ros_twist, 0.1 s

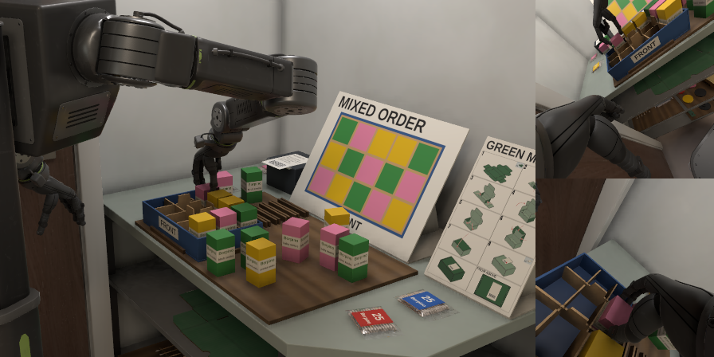R 510 -29 93, -4 -4 -100, 43 90 -5, 40, tips 12 12 105, 20 64 106, 6 64 105, -9 35 50, -18 34 45. L 240 156 53, -8 0 -100, -98 21 8, 81, tips 13 10 103, 18 -89 104, 3 -90 105, -11 -90 102, -24 -88 86. Base. Camera -823 -977 678, 81 48 -33, 51 -86 0

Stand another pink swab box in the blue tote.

right_twist: {linear: {x: 0.003, y: 0.004, z: 0.006}, angular: {x: 0.00, y: 0.00, z: 0.00}}
right_gripper: {position: 0.044}
right_thumb: {thumb_x: 0.000, thumb_y: -0.009, thumb_z: 0.000}
right_index: {index_x: 0.000, index_y: 0.010, index_z: 0.000}
right_middle: {middle_x: 0.000, middle_y: 0.010, middle_z: 0.000}
right_ring: {ring_x: 0.000, ring_y: 0.000, ring_z: 0.000}
right_little: {little_x: 0.000, little_y: 0.000, little_z: 0.000}
left_twist: {linear: {x: 0.000, y: 0.000, z: 0.000}, angular: {x: 0.00, y: 0.00, z: 0.00}}
left_gripper: {position: 0.081}
left_thumb: {thumb_x: 0.000, thumb_y: 0.000, thumb_z: 0.000}
left_index: {index_x: 0.000, index_y: 0.000, index_z: 0.000}
left_middle: {middle_x: 0.000, middle_y: 0.000, middle_z: 0.000}
left_ring: {ring_x: 0.000, ring_y: 0.000, ring_z: 0.000}
left_little: {little_x: 0.000, little_y: 0.000, little_z: 0.000}
cmd_vel: {linear: {x: 0.000, y: 0.000}, angular: {z: 0.00}}
